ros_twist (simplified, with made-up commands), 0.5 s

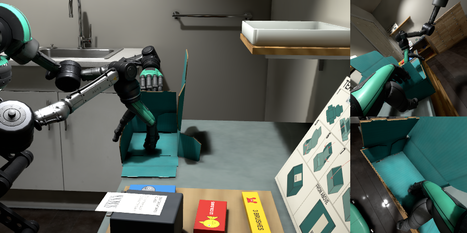R 511 -72 835, -35 0 -94, 88 35 -33, 82, tips 15 -2 124, 21 95 126, 4 96 125, -13 95 122, -27 95 107. L 541 145 900, 1 -45 -89, -3 89 -45, 55, tips 15 -12 124, 21 -81 126, 4 -82 126, -13 -83 122, -28 -85 109. Base. Camera 620 -1309 1245, 1 97 -26, 100 -1 1

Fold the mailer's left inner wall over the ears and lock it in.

right_twist: {linear: {x: 0.000, y: 0.000, z: 0.000}, angular: {x: 0.00, y: 0.00, z: 0.00}}
right_gripper: {position: 0.088}
right_thumb: {thumb_x: 0.000, thumb_y: 0.000, thumb_z: 0.000}
right_index: {index_x: 0.000, index_y: 0.000, index_z: 0.000}
right_middle: {middle_x: 0.001, middle_y: -0.003, middle_z: 0.000}
right_ring: {ring_x: 0.000, ring_y: 0.000, ring_z: 0.000}
right_little: {little_x: 0.000, little_y: 0.000, little_z: 0.000}
left_twist: {linear: {x: 0.017, y: -0.073, z: -0.040}, angular: {x: 0.59, y: 0.03, z: -0.01}}
left_gripper: {position: 0.058}
left_thumb: {thumb_x: 0.000, thumb_y: 0.000, thumb_z: 0.000}
left_index: {index_x: 0.000, index_y: -0.005, index_z: 0.000}
left_middle: {middle_x: -0.002, middle_y: -0.001, middle_z: -0.002}
left_ring: {ring_x: 0.000, ring_y: 0.000, ring_z: 0.000}
left_little: {little_x: 0.000, little_y: 0.000, little_z: 0.000}
cmd_vel: {linear: {x: 0.000, y: 0.000}, angular: {z: 0.000}}
